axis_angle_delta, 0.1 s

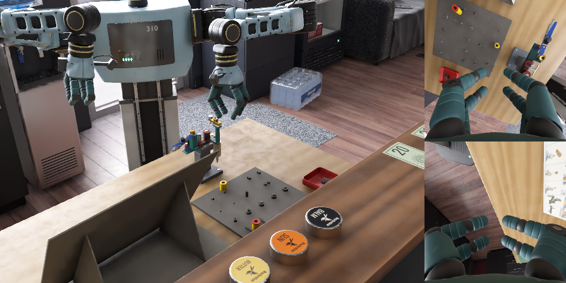R 429 -172 1120, 5 -20 -98, 96 26 0, 18, tips 19 -17 109, 19 17 109, -19 17 109, -19 -17 109. L 388 225 1042, 15 1 -99, -57 -82 -9, 26, tips 19 21 131, 19 -21 131, -19 -21 131, -19 22 131. Base. Camera 1593 21 1639, -86 11 -49, 14 99 -3

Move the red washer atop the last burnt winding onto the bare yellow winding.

right position: 0.0 0.0 0.0; rotation: 1.00 0.01 0.09 0.1; thumb: 0.0 0.0 0.0; index: 0.0 0.0 0.0; middle: 0.0 0.0 0.0; ring: 0.0 0.0 0.0
left position: -3.1 -6.8 -0.5; rotation: 0.05 0.38 -0.92 19.2; gripper: 2.6; middle: 0.0 0.0 0.0; ring: 0.0 0.0 0.0
